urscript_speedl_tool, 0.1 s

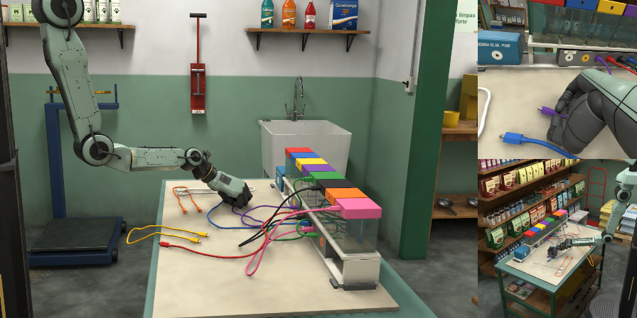R 10 584 1660, 21 88 43, 94 -5 -35, 0, tips 23 40 128, 25 67 131, 8 52 89, -14 48 79. Base. Camera 595, 0 24 97, 100 -2 0

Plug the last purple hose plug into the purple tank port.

speedl(in_tool([0.000, 0.000, 0.000, 0.00, 0.00, 0.00]), a=5)
rq_move(255)
set_thumb([0.000, -0.014, -0.003])
set_index([0.000, 0.000, 0.000])
set_middle([0.000, 0.000, 0.000])
set_ring([0.000, 0.000, 0.000])
set_base([0.000, 0.000, 0.00])
